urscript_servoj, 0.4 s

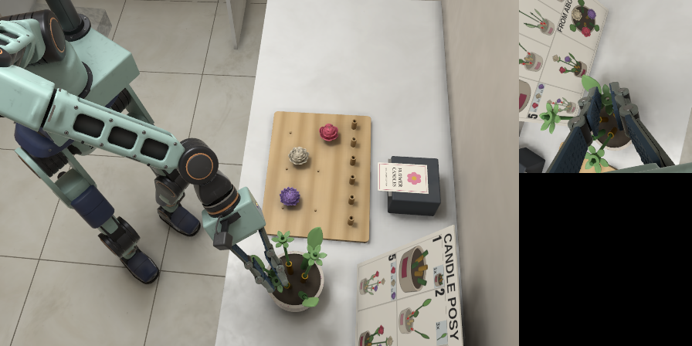R joints 42 49 54 103 82 -35 102, 698 -60 216, 62 -11 -78, -45 -86 -24, 17. Torso joints 420. Camera 916 -268 1162, -35 34 -87, 78 62 -7
servoj([0.7405, 0.8543, 0.9496, 1.7964, 1.4318, -0.6060, 1.7833])
rq_move(224)
set_torso([0.420])

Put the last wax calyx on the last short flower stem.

servoj([0.7201, 0.8783, 0.9284, 1.8025, 1.3708, -0.6061, 1.8430])
rq_move(232)
